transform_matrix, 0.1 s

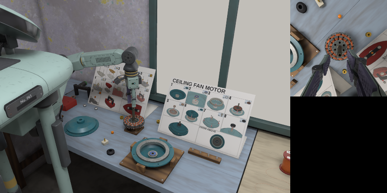R 606 -216 957, 0 0 -100, 84 55 0, 38. Base. Camera -411 -629 1569, 84 28 -47, 31 -95 -2
matrix: -0.548 0.836 -0.002 0.606 0.836 0.548 -0.005 -0.216 -0.003 -0.004 -1.000 0.957; gripper: 0.038
base: 0.000 0.000 0.000

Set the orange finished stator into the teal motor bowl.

matrix: -0.548 0.837 0.002 0.609 0.837 0.548 -0.003 -0.214 -0.004 0.000 -1.000 0.945
